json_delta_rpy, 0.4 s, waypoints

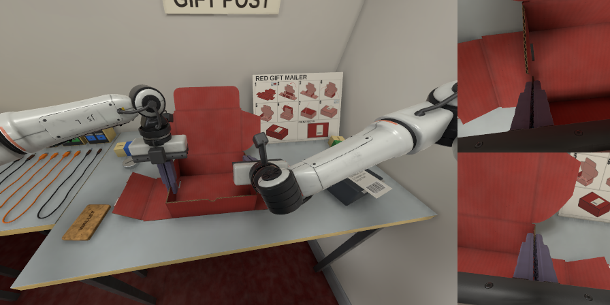R 519 -130 82, 86 -3 -51, -4 -100 0, 3. L 459 114 49, -16 0 -99, -1 -100 0, 2. Base. Head -9 40. Camera 153 -12 431, 76 -11 -64, -15 -99 0

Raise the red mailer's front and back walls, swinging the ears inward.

{"right": {"position": {"x": -24.7, "y": 2.3, "z": -19.5}, "rotation": {"roll": -0.3, "pitch": 1.6, "yaw": 0.5}, "grip": 0.04}, "left": {"position": {"x": 0.6, "y": -2.0, "z": -4.6}, "rotation": {"roll": -0.1, "pitch": -1.1, "yaw": 0.6}, "grip": 0.00}}
